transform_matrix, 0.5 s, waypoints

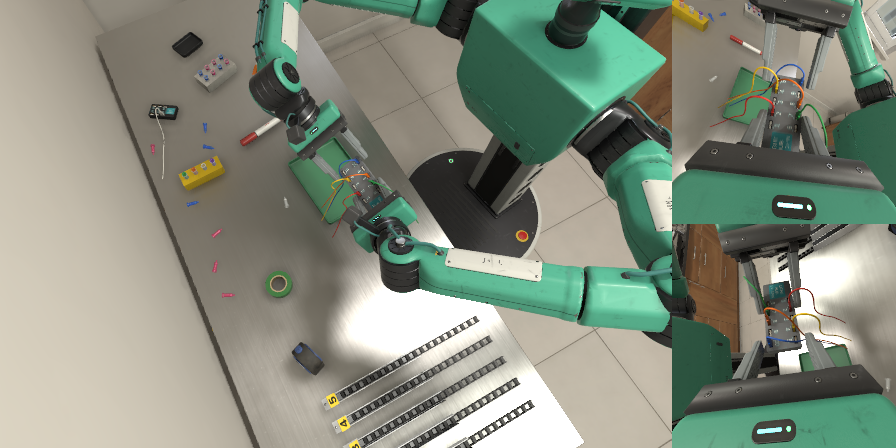R 541 -61 242, -28 66 -70, 90 -8 -43, 62. L 541 13 230, -32 -81 -50, -89 8 45, 49. Base. Camera 782 293 988, -18 -33 -93, -82 57 -4
right matrix: 0.342 0.897 -0.279 0.541 0.747 -0.080 0.660 -0.061 0.570 -0.434 -0.698 0.242; gripper: 0.062
left matrix: 0.323 -0.892 -0.317 0.541 -0.585 0.075 -0.807 0.013 0.744 0.446 -0.498 0.230; gripper: 0.049
base: 0.000 0.000 0.000

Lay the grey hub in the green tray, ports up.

right matrix: 0.337 0.900 -0.278 0.551 0.749 -0.078 0.658 -0.117 0.570 -0.430 -0.700 0.272
left matrix: 0.320 -0.893 -0.317 0.541 -0.585 0.077 -0.807 0.013 0.745 0.444 -0.498 0.230; gripper: 0.040
